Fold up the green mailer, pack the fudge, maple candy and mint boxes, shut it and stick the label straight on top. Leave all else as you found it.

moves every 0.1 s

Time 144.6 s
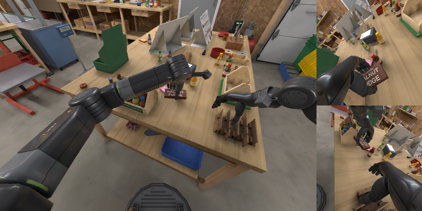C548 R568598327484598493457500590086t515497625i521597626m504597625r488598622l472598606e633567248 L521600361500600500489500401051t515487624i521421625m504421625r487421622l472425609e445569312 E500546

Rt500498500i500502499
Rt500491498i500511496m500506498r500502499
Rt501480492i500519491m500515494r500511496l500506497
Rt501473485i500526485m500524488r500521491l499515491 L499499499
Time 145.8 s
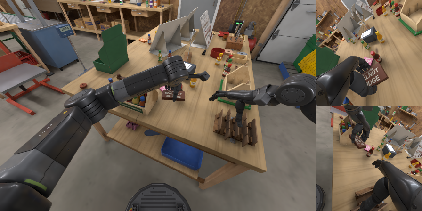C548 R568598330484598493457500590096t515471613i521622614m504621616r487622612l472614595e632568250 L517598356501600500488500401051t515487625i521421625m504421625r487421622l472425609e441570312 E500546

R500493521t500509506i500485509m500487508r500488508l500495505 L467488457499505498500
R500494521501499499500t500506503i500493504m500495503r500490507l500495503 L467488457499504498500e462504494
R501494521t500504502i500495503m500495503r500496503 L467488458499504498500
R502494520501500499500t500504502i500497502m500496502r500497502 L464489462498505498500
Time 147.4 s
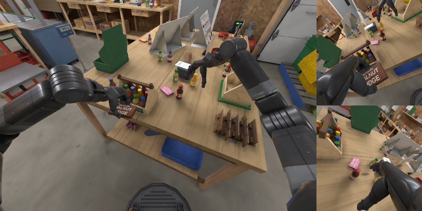C548 R546594384493600495450500587096t515485621i521608623m504609624r488610620l472607600e596576299 L461592327511599495468499405051t515487625i521421626m504421626r487421622l472425609e381573280 E500546

R454501533503498498500 L470498495500503499500
R449502527502498498500 L469498495500503498500
R447502522502498497500 L470498495500503498500
R447504521503498497500 L469498495499503499500
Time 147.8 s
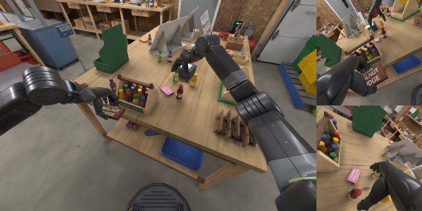C548 R526595394496600497447501585096t515485621i521608623m504609624r488610620l472607600e578571309 L449591325513599495463500407051t515487625i521421626m504421626r487421622l472425609e372569267 E500546

R447506521503498498500 L470498495499502499500
R457518517502498498500 L470498495500502499500
R473535510 L471498495500503498500
R490551504 L471498495500503498500
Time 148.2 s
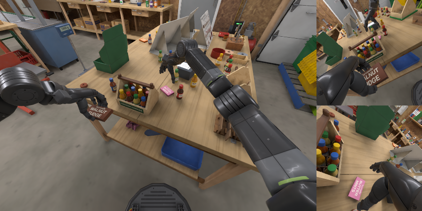C548 R512605400499600498445501584096t515485621i521608623m504609624r488610620l472607600e560568313 L437591324515599493460500408051t515487625i521421626m504421626r487421622l472425609e366563253 E500546

R499558501 L472498495499503499500
R501546500 L478498496
R501524499 L488498497
L497499498
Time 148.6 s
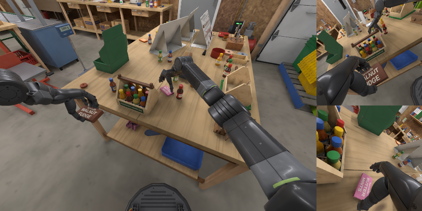C548 R511620401499600498445501584096t515485621i521608623m504609624r488610620l472607600e557575311 L429591322515599492458499409051t515487625i521421626m504421626r487421622l472425609e363557244 E500546

hold
R501498499
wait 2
R502498499 L502498499
L503498499
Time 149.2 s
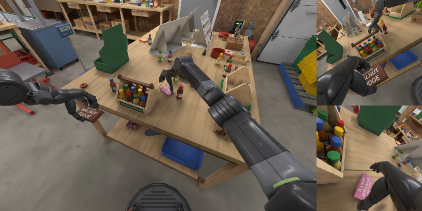C548 R511620401499600499445500584096t515484621i521608623m504609624r488610620l472607600e558576311 L430591322515599492458499409051t515487625i521421626m504421626r487421622l472425609e363557244 E500546

hold
L502498499
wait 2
R501506499
R501514499
